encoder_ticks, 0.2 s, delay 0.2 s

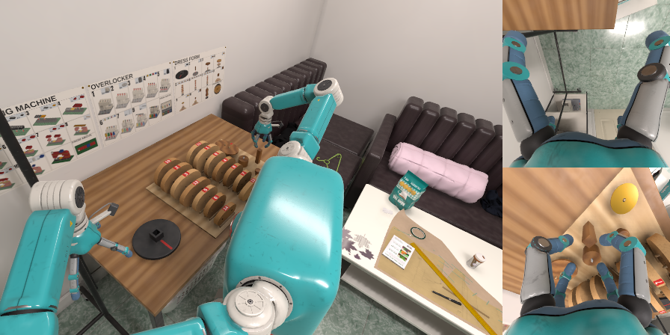R joints 54 127 -86 109 113 -57 -84, 231 -631 136, 1 1 -100, 31 95 1, 54, tips 0 -33 123, 34 0 123, 0 34 123, -34 0 123. L joints 89 63 -60 103 -77 103 -92, 448 240 290, 0 0 -100, -90 -44 0, 126, tips 0 90 112, 90 0 112, 0 -90 112, -90 0 112. Torso joints 388. Base. Camera 58 477 917, 13 -75 -65, -95 -28 13
2666,3489,1065,3288,3330,1405,1094,54,0,-33,123,34,0,123,0,34,123,-34,0,123,3061,2767,1370,3220,1176,3220,998,126,0,90,112,90,0,112,0,-90,112,-90,0,112,388,0,0,2048

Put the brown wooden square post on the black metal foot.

2659,3482,1056,3293,3323,1424,1100,45,0,-28,123,29,0,123,0,29,123,-29,0,123,3061,2767,1370,3220,1176,3220,999,126,0,90,112,90,0,112,0,-91,112,-90,0,112,388,0,0,2048
